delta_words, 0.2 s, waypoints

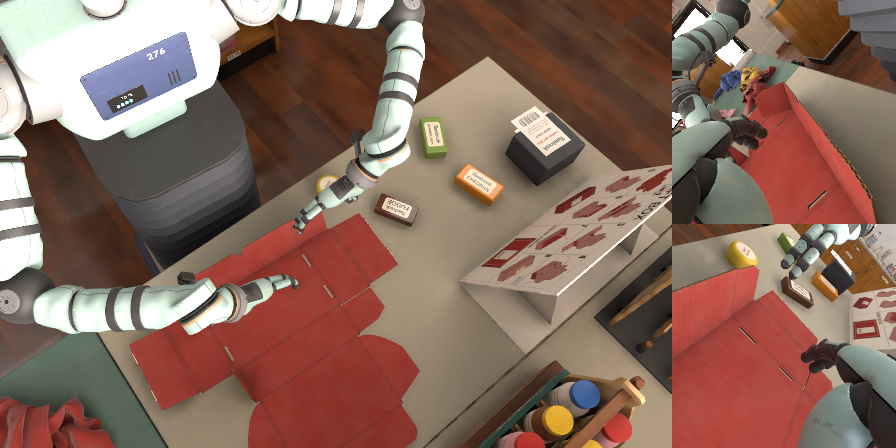R -133 1039 344, 0 100 1, 85 -1 53, 81, tips 13 -31 89, 18 110 90, 3 110 91. L -10 1028 525, -15 98 -12, 80 19 57, 81, tips 13 31 89, 18 -110 90, 3 -111 91. Base. Camera 1123, 1 90 44, 100 -1 0

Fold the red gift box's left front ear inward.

R right 24 down 33 away 17 tipaway 0t500500500i500500500m500500499 L right 18 down 7 away 41 tipnear 1 tipleft 2t500500500i500500500m500500500 B500500500
